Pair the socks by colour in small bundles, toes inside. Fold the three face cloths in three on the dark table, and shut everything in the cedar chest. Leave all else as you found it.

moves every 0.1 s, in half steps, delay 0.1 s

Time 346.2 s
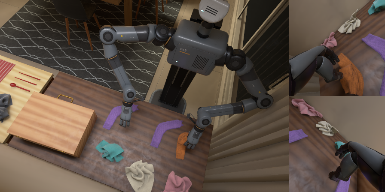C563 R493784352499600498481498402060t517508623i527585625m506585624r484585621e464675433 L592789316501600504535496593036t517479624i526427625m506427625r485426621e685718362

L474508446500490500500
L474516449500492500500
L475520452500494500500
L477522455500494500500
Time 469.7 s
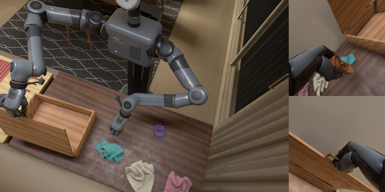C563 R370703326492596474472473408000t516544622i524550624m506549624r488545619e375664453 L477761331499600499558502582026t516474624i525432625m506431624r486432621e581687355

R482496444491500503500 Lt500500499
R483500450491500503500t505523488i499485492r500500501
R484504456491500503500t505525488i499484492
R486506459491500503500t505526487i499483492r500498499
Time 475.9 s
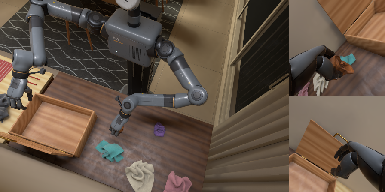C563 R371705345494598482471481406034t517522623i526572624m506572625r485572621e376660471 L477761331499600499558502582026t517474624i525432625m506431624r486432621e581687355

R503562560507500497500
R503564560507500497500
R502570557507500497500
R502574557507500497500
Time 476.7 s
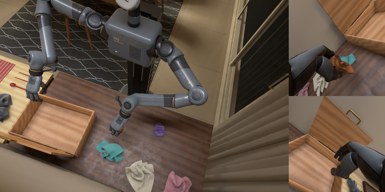C563 R371735369498600492471492405034t517522623i526572624m506572625r485572621e380661486 L477761331499600499558502582026t517475623i525432625m506431624r486432621e581687355

R499574545
R498556532503500499500
R499538523
R501520513
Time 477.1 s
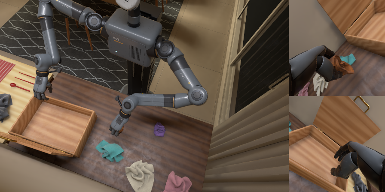C563 R371751379499600496471495405034t517522623i526572624m506572625r485572621e380663488 L477761331499600499558502582026t517474623i525432625m506431624r486432621e581687355

hold
hold
hold
R501500503
Re492514483 L501500503e492506494
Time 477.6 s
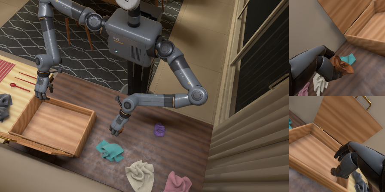C563 R371752380499600496471495405034t517522623i526572624m506572625r485572621e380663488 L477761331499600499558502582026t517474623i525432625m506431624r486432621e581687355

Re493518486 Le492510494
Re495524489 Le493512496
Re497528491 Lt501500500e493514496
R502500504e497534493 Le493516496
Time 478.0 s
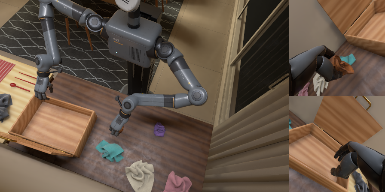C563 R371752380499600496471495405034t517522623i526572624m506572625r485572621e381666490 L477761331499600499558502582026t517474623i525432625m506431624r486432621e582689355

Re497536493 Le493518496
Re497538493 Lt500500501e495520497
Re496538492 Le495522497
Re497538491 Le495522497
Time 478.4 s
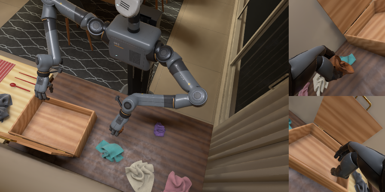C563 R371752380498600496471495405034t517522623i526572624m506572625r485572621e383672493 L477761331499600499558502582027t517475624i525432625m506431624r486432621e583693355

Re495538489 Le495520497
R501504506501500498500e493536488 Le492518497
Re492532487 L501502503t499499499e492518497
Re491526484 Le492516494
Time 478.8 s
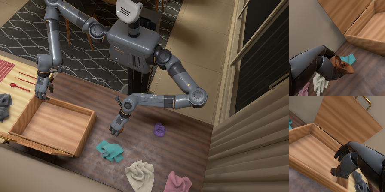C563 R371752380499600496471496405034t517522623i526572624m506572625r485572621e385678495 L477761331499600499558502582027t517475624i525432625m506431624r486432621e584696356

hold
L502502504
hold
hold
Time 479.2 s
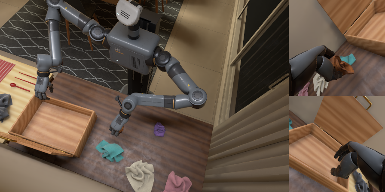C563 R371752380499600496471496404034t517522623i526572624m506572625r485572621e385679495 L477761331499600499558502582026t516475624i525432625m506431624r486432621e584697356

hold
L491502506500498500500
R501502503 L478502512500496500500
L462502518500496500500t501499499
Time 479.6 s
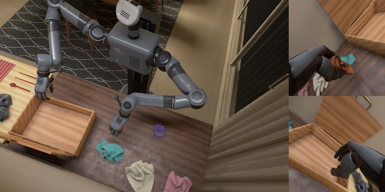C563 R371752380499600496471496404034t517522623i526572624m506572625r485572621e385679495 L476761332499600499557502582026t516475624i525432625m506431624r486432621e583697356

L449502521501494498500
L440502525501492498500t501499500
L434502526501490498500
L432500526501490498500
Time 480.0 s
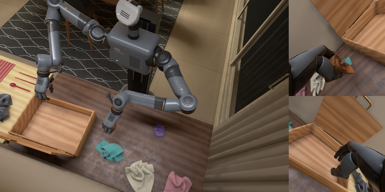C563 R371752380499600496471496405034t517522623i526572624m506572625r485572621e385679495 L464761336500600500553500585026t517474623i525432625m506431624r486432621e572701350

L433502527503490499500e409510477
L434502526504492498500
L436502524504492498500t499500500
L434500523504492498500
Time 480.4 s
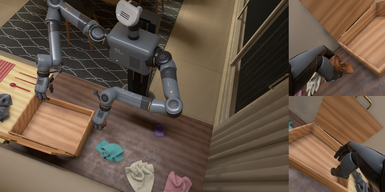C563 R371752380499600496471496405034t517522623i526572624m506572625r485572621e385680495 L448762341501600503546497589026t517474623i525432625m506431624r486432621e549704345

L434502523504492498500
L436504524504492498500
L434504523504490498500e422504512
L428506524506490499500e413504518
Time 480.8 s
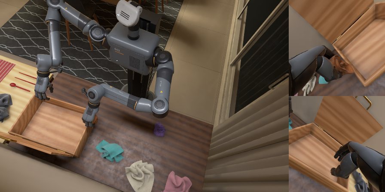C563 R371752380499600496471496404034t517522623i526572624m506572625r485572621e385679495 L433762345503600507539493592026t516474623i525432625m506431624r486432621e532705346

L424512523506490499500e408510525
L425520522507492497500e414518531
L431522521508492498500e422516534
L451528515507494500500
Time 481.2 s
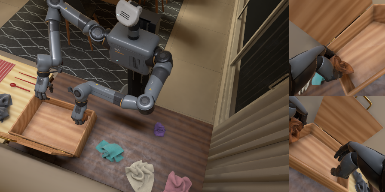C563 R371752380499600496471496405034t517522623i526572624m506572625r485572621e385680495 L418765349505599512533487593026t516474623i525432625m506431624r486432621e518707350

L472536510504494501500t501500500
L488546504503496499500
L495558504503498499500
L501564503
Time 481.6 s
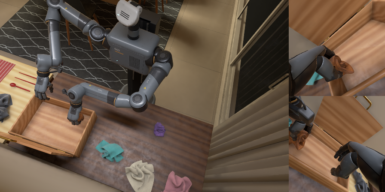C563 R371752380499600496471496405034t517522623i526572624m506572625r485572621e385680495 L412774351506599516530483594026t517475624i525432625m506431624r486432621e509711355

L501564503
L501552503
L501536503
L502518504t499499500
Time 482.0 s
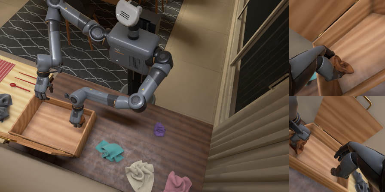C563 R371752380499600496471496405034t517522623i526572624m506572625r485572621e385680495 L412786351505599516530483594026t517475624i525432625m506431624r486432621e508718357

Le492498504
hold
L502500501500498500500
hold
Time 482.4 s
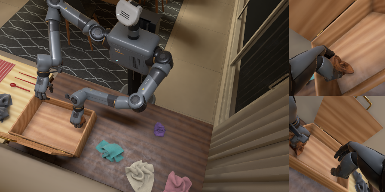C563 R371752380499600496471496404034t517522623i526572624m506572625r485572621e385679495 L412787351505599516529483594026t516474624i525432625m506431624r486432621e507717357

hold
hold
L503504502t501500500
L503512502
L503522502
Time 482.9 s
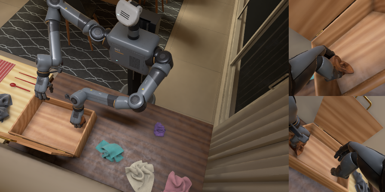C563 R371752380499600496471496405034t517522623i526572624m506572625r485572621e385679495 L412788351505599516529483594026t517474624i525432625m506431624r486432621e507718357

L503528502
L504534501
L503536502
L502536504
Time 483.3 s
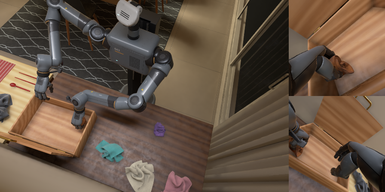C563 R371752380499600496471496405034t517522623i526572624m506572625r485572621e385679495 L412794350505599516529483594026t517475624i525432625m506431624r486432621e507721358

L503536502
L503532502
L503528502t499499500
L502522504
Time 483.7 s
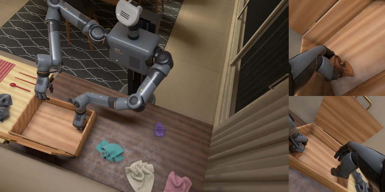C563 R371752380499600496471496405034t517522623i526572624m506572625r485572621e385679495 L412802351505598516529483594026t517475624i525432625m506431624r486432621e506725360

L501516503
hold
L503502502
hold
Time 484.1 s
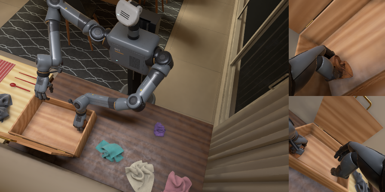C563 R371752380499600496471496405034t517522623i526572624m506572625r485572621e385679495 L412804351505599516529483594026t516474624i525432625m506431624r486432621e506726361

Lt501500500
Li500499500
Lt501504500i500497500m500498500r500497500
hold
Lt500503500m500498500
Lt499500500
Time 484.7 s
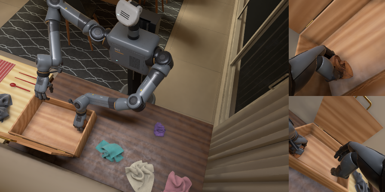C563 R371752380499600496471496405034t517522623i526572624m506572625r485572621e385679495 L412804351505599516529483594032t517478624i526429625m506429624r485429621e506726361

Lt500503500i500496500m500496500r500496500
hold
hold
Lt500500499i500501500m500501500r500501500
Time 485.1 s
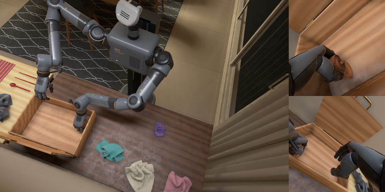C563 R371752380499600496471496405034t517522623i526572624m506572625r485572621e385679495 L412804351505599516529483594038t517481624i526426625m506426624r485425621e506726361

Lt500504500i500497500m500497500r500497500
hold
Lt500503500
Lt499500500i500499500m500499500r500499500
Lt500503500i500496500m500496500r500496500
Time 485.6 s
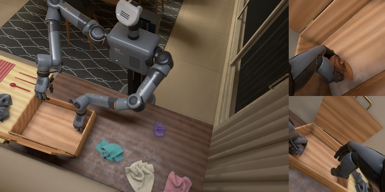C563 R371752380499600496471496405034t517522623i526572624m506572625r485572621e385679495 L412804351505599516529483594044t517484624i526423625m506423625r485423621e506726361

hold
Lt500503500
Lt500501500i500501500m500501500r500501500
Lt500504500i500497500m500497500r500497500
Lr500496500
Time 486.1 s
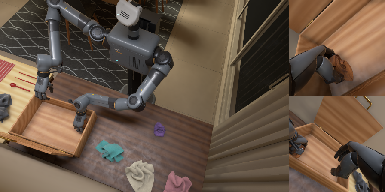C563 R371752380499600496471496405034t517522623i526572624m506572625r485572621e385679495 L412804351505599516529483594050t517487624i527420625m506420625r484420621e506726361

hold
Lt500501500i500499500m500499500r500499500
Lt500504500i500496500m500496500r500497500
Lr500497500
hold
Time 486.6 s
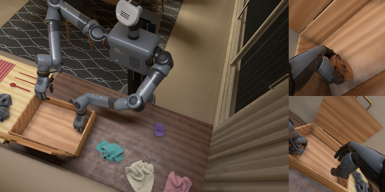C563 R371752380499600496471496405034t517522623i526572624m506572625r485572621e385679495 L412804351505599516529483594060t517492624i527415625m506415625r484415621e506726361

Lt500501500
Lt500504500i500496500m500496500r500496500
hold
hold
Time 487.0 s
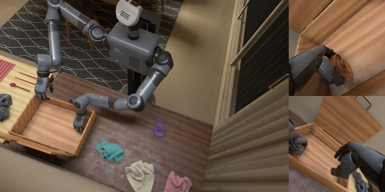C563 R371752380499600496471496405034t517522623i526572624m506572625r485572621e385679495 L412804351505599516529483594069t517496624i527410625m506410625r484410621e506726361

hold
Lt500504500i500497500m500497500r500496500
hold
hold
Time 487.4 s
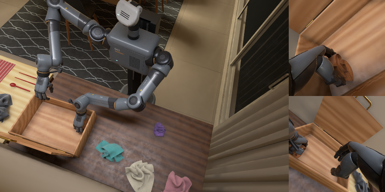C563 R371752380499600496471496405034t517522623i526572624m506572625r485572621e385679495 L412804351505599516529483594076t516500624i528407625m506407625r483407621e506726361

Li500499500m500499500
Lt500503500i500496500m500496500r500497500
hold
hold
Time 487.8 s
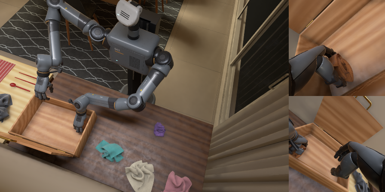C563 R371752380499600496471496405034t517522623i526572624m506572625r485572621e385679495 L412804351505599516529483594082t516503624i528404625m506404625r483404621e506726361

hold
L502494501
L501484503
L501470503e497484498
L500456500e497474493
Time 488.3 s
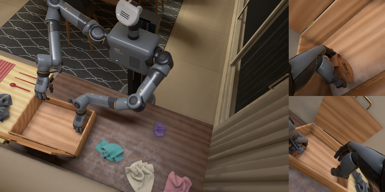C563 R371752380499600496471496405034t517522623i526572624m506572625r485572621e385679495 L412802351505599516529483594084t516503624i528403625m506403625r483403621e506724360

L500444500497500501500e498472492
L501438503e500474493
L502434504496502502500e501472491
L505430503494502501500e504470491
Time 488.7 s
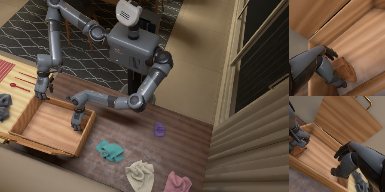C563 R371752380499600496471496405034t517522623i526572624m506572625r485572621e385679495 L411789350504599515529485594084t516503624i528403625m506403625r483403621e508717357

L508430503494502501500e504470491
L507434504494504501500e508472491
L512440503492506502500e512474489
L521450505491506503500e519478486
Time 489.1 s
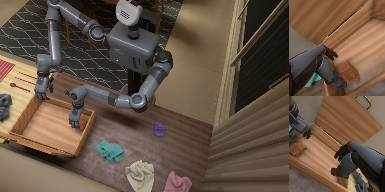C563 R371752380499600496471496404034t517522623i526572624m506572625r485572621e385679495 L412776351503599511531489594084t516503624i528403625m506403625r483403621e509712355

L533460505491506503500e528482483
L545470504491506503500e539488481
L545482504492506502500e538490482
L535490505494504501500
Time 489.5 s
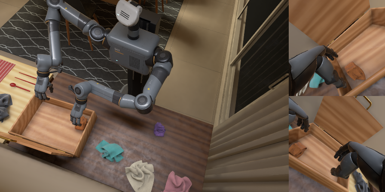C563 R371752380499600496471496404034t517522623i526572624m506572625r485572621e385679495 L420765351500600502536498593084t516503624i528403625m506403625r483403621e519706350

L521496505497502501500
L508498503
hold
hold
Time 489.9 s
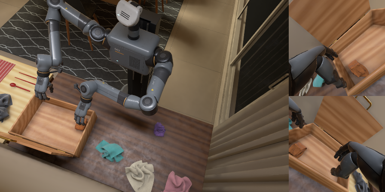C563 R371752380499600496471496405034t517522623i526572624m506572625r485572621e385680495 L424764351500600500537500593084t516503624i528403625m506403625r483403621e521706349

hold
hold
L516502498t500504500i500497500m500496500r500496500
L532502495t501509498i501493499m500491500r499493500
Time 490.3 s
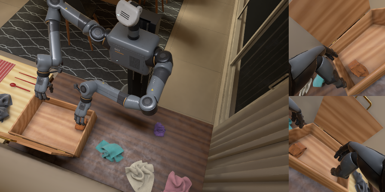C563 R371752380499600496471496405034t517522623i526572624m506572625r485572621e385680495 L425765351500600500538500593086t516505624i528402625m506402625r483402621e522706348

L551504489501500498500t501508498i501492499m500491500r499493500
L568504485503502499500r499494500
L580506482504502498500
L587510479504500498500t500501500r500498500e582496490
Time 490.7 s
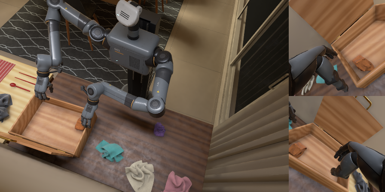C563 R371752380499600496471496405034t517522623i526572624m506572625r485572621e385680495 L436765348500600502538498592096t517512622i529394624m506393625r482394621e532706346

L588512480504500498500e585492495
L589510483504502498500e587492500
L588512484505502496500e585496507
L588512484505500496500e581494512
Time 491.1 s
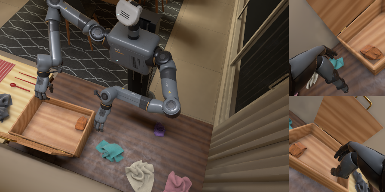C563 R371752380499600496471496404034t517522623i526572624m506572625r485572621e385679495 L458767343502600505539495592096t517513622i529394623m506393625r482393621e556705346

L588514484504500498500e581492516
L589516483504502498500e584490523
L589518483505502496500e579488529
L588522484507500497500e574484533
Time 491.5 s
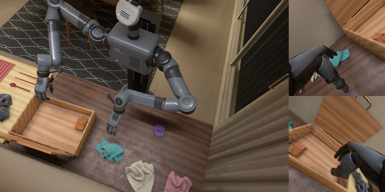C563 R371752380499600496471496404034t517522623i526572624m506572625r485572621e385679495 L474770340503600508540492591096t517513622i529394623m506393625r482393621e571703350

L587524486507500497500
L588522484505502496500
L588526487505502496500
L590526488
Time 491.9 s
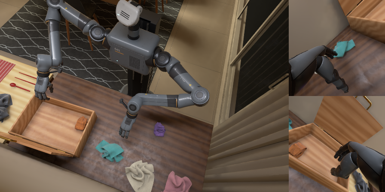C563 R371752380499600496471496405034t517522623i526572624m506572625r485572621e385679495 L494775337505599512541487590096t517513622i529394623m506393625r482393621e589699359

L588526492504500498500
L587528493504502498500
L585526495504502498500
L586526498
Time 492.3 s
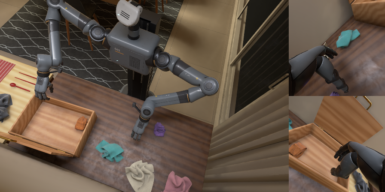C563 R371752380499600496471496404034t517522623i526572624m506572625r485572621e385679495 L515781334507599515542483589096t517513622i529394623m506393625r482393621e603692375

L585526502
L588524506500502500500
L589524512500504500500
L587524518
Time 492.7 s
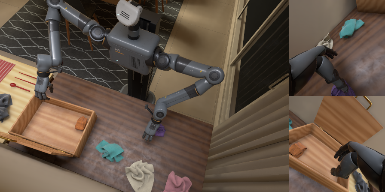C563 R371752380499600496471496404034t517522623i526572624m506572625r485572621e385679495 L534786335507599516543483589096t517513622i529394623m506393625r482393621e609684388

L579522519500502500500
L569520520500502500500
L552516516500502500500
L534512511
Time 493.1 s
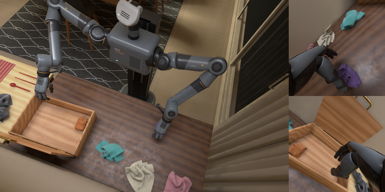C563 R371752380499600496471496404034t517522623i526572624m506572625r485572621e385679495 L548789339507599515545483588096t517513622i529394623m506393625r482393621e611678397

L518508510
L506504506
hold
hold
hold
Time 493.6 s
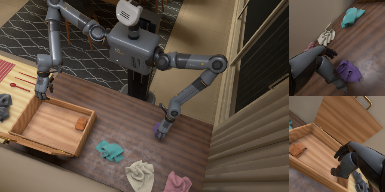C563 R371752380499600496471496404034t517522623i526572624m506572625r485572621e385679495 L550790340507599516545483588096t517513622i529394623m506393625r482393621e611678398

hold
L498504503
hold
hold
hold
